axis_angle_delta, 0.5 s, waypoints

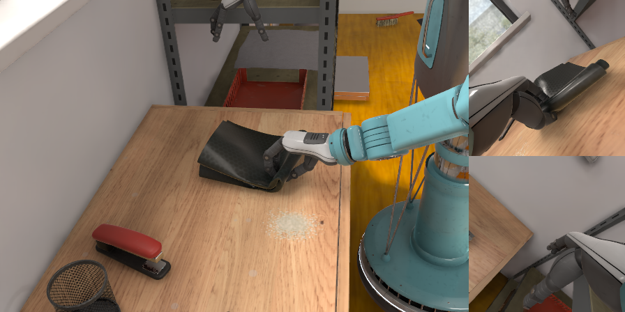R 566 41 961, 0 0 -100, 100 0 0, 96, tips 15 -12 123, 21 106 124, 4 106 125. L 429 369 820, 45 -8 -89, -88 15 -46, 10, tips 16 -35 124, 21 -60 125, 4 -61 124. Camera 333 1090 1411, 20 -78 -60, -98 -20 -8

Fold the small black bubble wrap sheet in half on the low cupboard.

right position: 0.0 0.0 0.0
left position: -0.4 0.0 0.0; rotation: 0.17 0.99 -0.01 16.3; gripper: 2.7; thumb: -0.1 1.1 0.1; index: 0.0 -0.8 0.1; middle: 0.0 -0.6 0.1
